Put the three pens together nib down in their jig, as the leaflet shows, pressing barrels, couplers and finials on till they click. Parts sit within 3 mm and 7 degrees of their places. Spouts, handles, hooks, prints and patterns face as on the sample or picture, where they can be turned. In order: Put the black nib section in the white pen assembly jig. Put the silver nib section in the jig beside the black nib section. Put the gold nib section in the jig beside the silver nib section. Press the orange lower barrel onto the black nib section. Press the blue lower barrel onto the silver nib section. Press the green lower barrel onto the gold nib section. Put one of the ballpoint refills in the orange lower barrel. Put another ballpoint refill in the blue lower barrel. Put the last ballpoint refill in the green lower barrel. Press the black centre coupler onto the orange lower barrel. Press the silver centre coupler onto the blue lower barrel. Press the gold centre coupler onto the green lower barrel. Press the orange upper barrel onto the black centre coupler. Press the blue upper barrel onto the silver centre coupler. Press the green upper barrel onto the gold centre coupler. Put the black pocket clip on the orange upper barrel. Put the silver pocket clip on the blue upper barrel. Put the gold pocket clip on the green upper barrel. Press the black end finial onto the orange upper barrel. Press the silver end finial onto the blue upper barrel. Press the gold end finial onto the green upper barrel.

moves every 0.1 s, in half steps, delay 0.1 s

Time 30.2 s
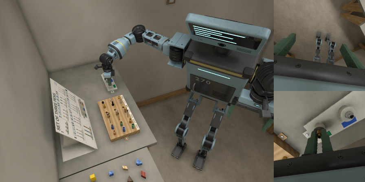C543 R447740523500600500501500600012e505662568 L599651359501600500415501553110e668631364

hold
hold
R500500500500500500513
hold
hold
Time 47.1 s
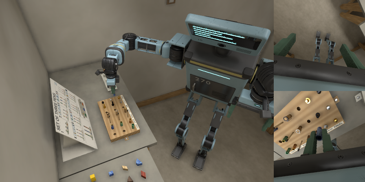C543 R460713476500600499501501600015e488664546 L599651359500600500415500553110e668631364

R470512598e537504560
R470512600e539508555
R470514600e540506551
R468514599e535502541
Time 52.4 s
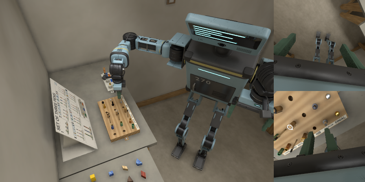C543 R470722470499600500501500600027e487664544 L599651359500600500415500553110e668631364

R542500402
R543500400e475498408
R545502401e482496401
R544506403e488500400
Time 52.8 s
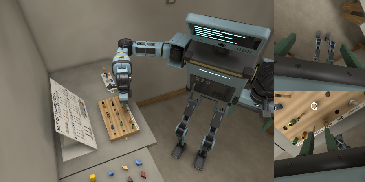C543 R480722448500600500501500600027e480665524 L599651359500600500415500553110e668631364

R540520408e495506404
R535534417e501512414
R524538445e503514444
R512536475
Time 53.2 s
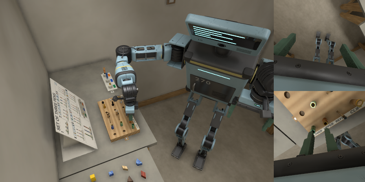C543 R488726427500600500501500600027e479666503 L599651359500600500415500553110e668631364

R502522492498500499500
hold
hold
hold
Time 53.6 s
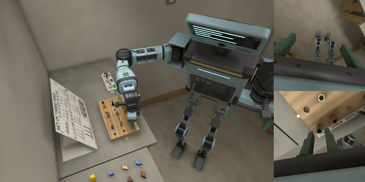C543 R490731424500600500501500600027e479668499 L599651359500600500415500553110e668631364

R500520500
R501538498
R501540498
R500528500
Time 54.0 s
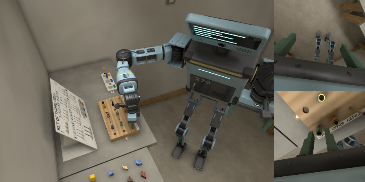C543 R490735424500600500501500600027e479670499 L599651359500600500415500553110e668631364

R500516500
R500504500
hold
R500500500500500500473
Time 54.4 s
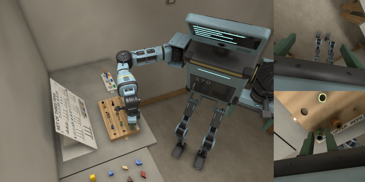C543 R490739424500600500501500600027e480671498 L599651359500600500415500553110e668631364

hold
hold
hold
R500496500
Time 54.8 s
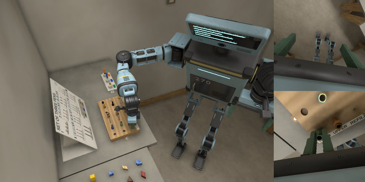C543 R490739424500600500501500600015e480671498 L599651359500600500415500553110e668631364

R500480500
R499460502
R494438511
R488424523
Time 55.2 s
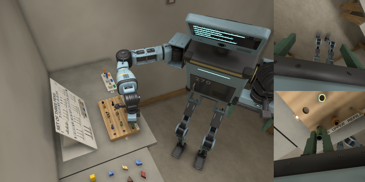C543 R490733424500600500501500600015e479670499 L599651359500600500415500553110e668631364

R479424546
R469436570
R461452586
R459466594
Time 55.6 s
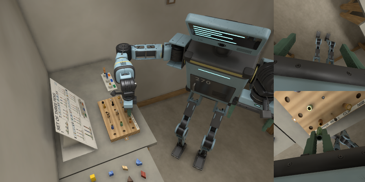C543 R484718436500600499501501600015e479664510 L599651359500600500415500553110e668631364

R458478596
R456486595
R456492597
R455498599
